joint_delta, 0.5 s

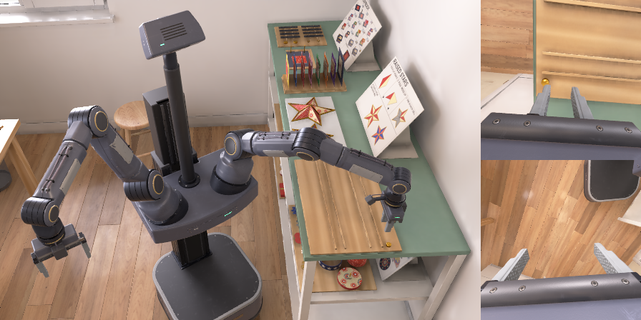R joints 41 -2 -1 86 -15 82 -42, 284 -515 292, 0 0 -100, 0 100 0, 110. L joints 6 57 -53 50 27 74 20, 567 490 89, -1 0 -100, -88 48 0, 34. Torso joints 536. Base. Camera 1176 -437 1355, -64 36 -68, 52 86 -3

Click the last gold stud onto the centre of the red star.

L546577525382514519544500 B500500500
